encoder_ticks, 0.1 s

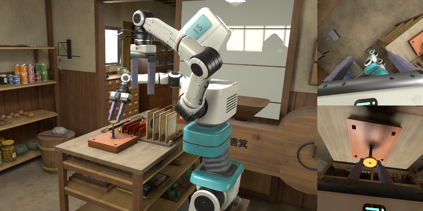R joints 101 2 -109 40 136 -72 120, 605 49 154, -2 48 -88, -100 -2 1, 47. L joints 37 143 -1 104 -33 115 -111, 179 400 431, 0 0 -100, 87 -50 0, 128. Torso joints 393. Base. Camera -406 1291 604, 48 -85 -22, -86 -50 3
3195,2070,813,2501,3592,1225,3411,47,2471,3672,2039,3229,1677,3360,780,128,393,0,0,2048

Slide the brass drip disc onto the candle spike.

3190,2072,813,2505,3589,1231,3410,37,2472,3672,2039,3230,1677,3361,780,128,393,0,0,2048
